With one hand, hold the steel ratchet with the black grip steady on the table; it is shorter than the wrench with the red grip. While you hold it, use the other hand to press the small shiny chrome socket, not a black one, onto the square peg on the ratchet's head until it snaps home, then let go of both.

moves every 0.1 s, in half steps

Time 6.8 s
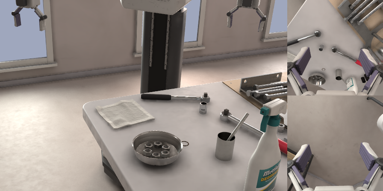C526 R400616617500600500592500461096e428529684 L593606604500600500592500461096e638526665

R500498504500500500496 L500498504500500500496
R506502503500502498500 L496502500
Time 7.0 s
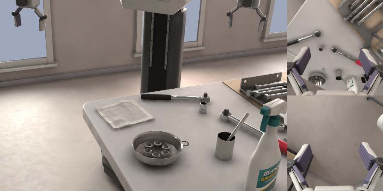C526 R400616617500600500592500461092e428529684 L593607604500600500592500461092e638526665

R518508500503506494493 L491510495500500500492
R537520496507512489500 L481522486
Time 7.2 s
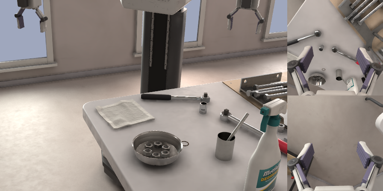C526 R403617617502600501591498459088e428529683 L592608603500600501592500461088e636525663

R557530492510518483497 L473532475500500500496
R572538490512522479500 L465542468
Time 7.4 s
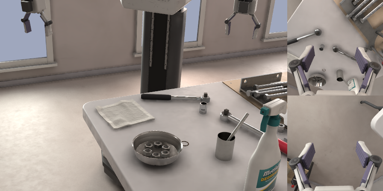C526 R409621616509599505588495452084e430532681 L589612600500600501592500461083e631523659

R578542489515524478496 L462546465498500500496
R584542489515526476500 L460550463
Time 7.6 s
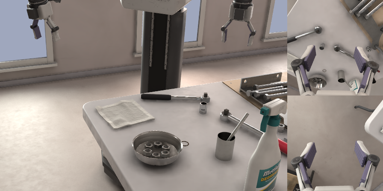C526 R418625614517598510583491444080e432537678 L585617596501600501592500461079e623521654

R584542489515526474496 L460550463498500502496
R584542491515528474500 L460550463
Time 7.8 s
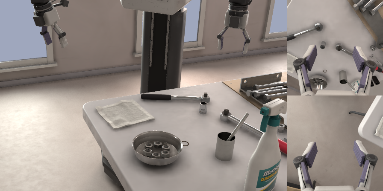C526 R426630613526596513576488436076e434542675 L581623592501600501592500461075e614520648

R585542492515528474496 L460548463498500502496
R586542490515526476500 L460548463
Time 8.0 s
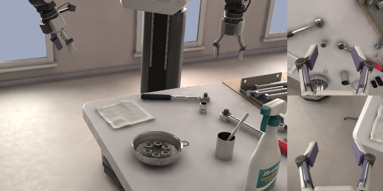C526 R435634611536592515568485428072e436547672 L577628588501600501592500461071e606521643

R586542490515526476497 L458550463498500502496
R584542489513526475500 L460550463
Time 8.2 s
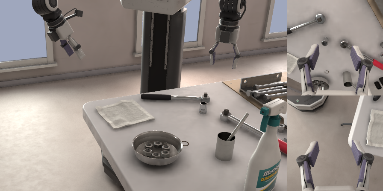C526 R444639610544588516560484422068e438552670 L573633584500600501592500461066e598523637

R584540489513528473496 L460548463498500502496
R584542487515528474500 L460548463
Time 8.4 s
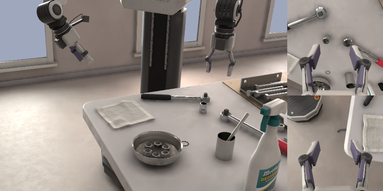C526 R452643608553583516551484416064e440558668 L569639580500600501592500461062e591527633

R584542487515528474496 L460550463498500500496
R584542489515528474500 L458550463
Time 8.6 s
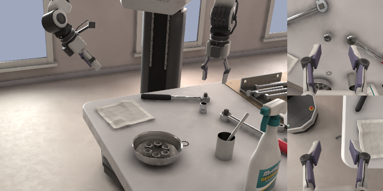C526 R461647607562577515542485410060e442564666 L565644576501600501592499461058e584531629

R584540489513528475496 L458550463
R584540487513528475500 L460548463
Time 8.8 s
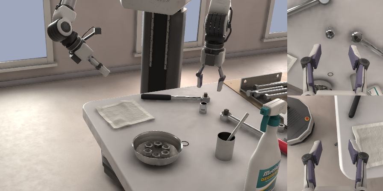C526 R470652605569571513532486406056e444570665 L561649572501600501592499461058e577536625

R584540487515528476496 L464544466
R584542487515528474500 L471536473
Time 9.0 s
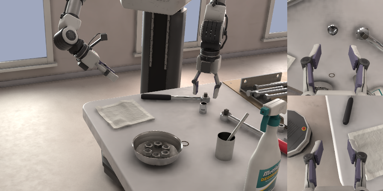C526 R478656604576565510522490403052e446576664 L557654568501600501592499461058e572542623

R584542489515528474500 L478524481498500502497
R580540489513526475500 L487512490
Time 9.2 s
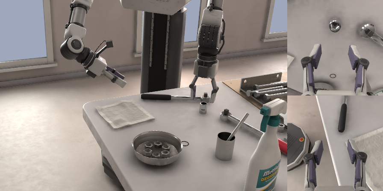C526 R487660602582557506512494401052e449583664 L555657566500600500592500461055e569546621

R578536491513526477500
R563528491510522481500
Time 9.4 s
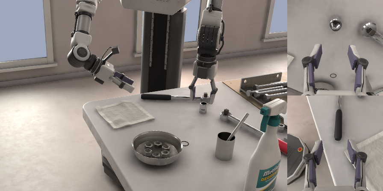C526 R494664601586551502503498400052e451589664 L555657566500600500592500461055e569546621

R543520495508516487500
R524510499503510492500
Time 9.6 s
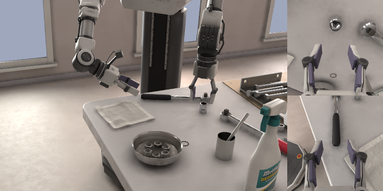C526 R498666600588547499499500400052e453594665 L555657566500600500592500461055e569546621

R508502501
hold
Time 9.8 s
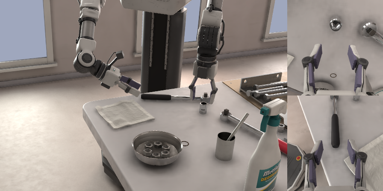C526 R499667600588547498498500400052e454594665 L555657566500600500592500461055e569546621

hold
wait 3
R499496508 L500496504
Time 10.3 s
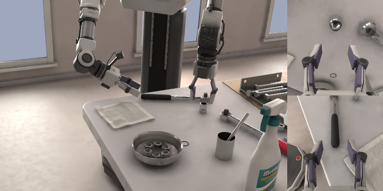C526 R499667599588547498497500400052e454594665 L555657566500600500592500461055e569546621

R499494510 L499494506
hold
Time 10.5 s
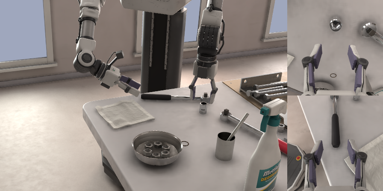C526 R499666600588547498497500400052e454593665 L555657566500600500592500461055e569546621

R499496506
L500498502
hold
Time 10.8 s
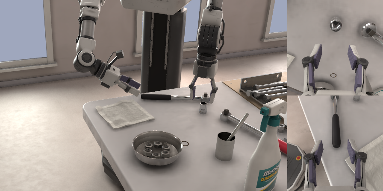C526 R499666600588547498497500400052e454593665 L555656566500600500592500461055e569546621

R500498504 L501500506
R506500505 L504506517
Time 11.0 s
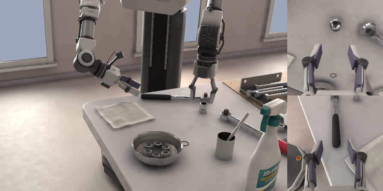C526 R499666600588547498497500400052e454593665 L555657566500600500592500461055e569546621

R514504504500500498500 L509514529
R524508503500500498497 L516526540500500500500
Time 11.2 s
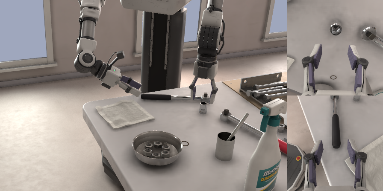C526 R500667600589546498497500400052e454594665 L556658569500600500592500461055e570545621

R532514504 L517536544
R536516502 L514544534
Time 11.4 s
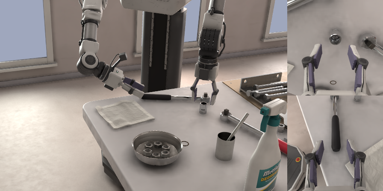C526 R503668600589546498498500400049e456597665 L558662573500600500592500461055e572546621

R534514502 L508544521
R524510503 L503534510
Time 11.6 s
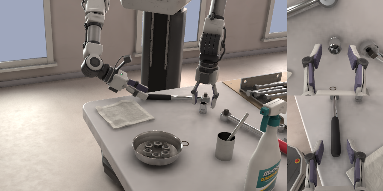C526 R507670599589546498498500400049e458601666 L559667575500600500592500461055e572548620

R514504504 L500520504
R506500505 L500508502
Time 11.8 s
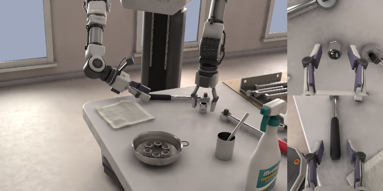C526 R509671599589546498498500400049e459602667 L559670575500600500592500461055e571550620

hold
hold
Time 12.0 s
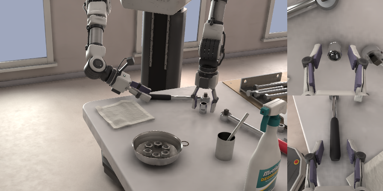C526 R509672599589546498498500400049e459603667 L559670575500600500592500461055e571551620

R499496506500500500460 L500496504500500500460
R499496506500500500460 L498496504500500500460
